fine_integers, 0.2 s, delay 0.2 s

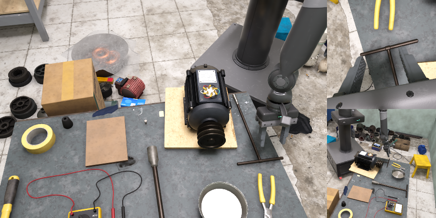R 608 296 125, 27 26 -93, 68 -73 0, 60. Camera 1180 293 871, -50 -38 -78, -59 81 -1
60779,29616,12512,-27469,-10886,-5348,5999

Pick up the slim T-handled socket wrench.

60166,29017,11843,-27630,-10999,-5054,2999
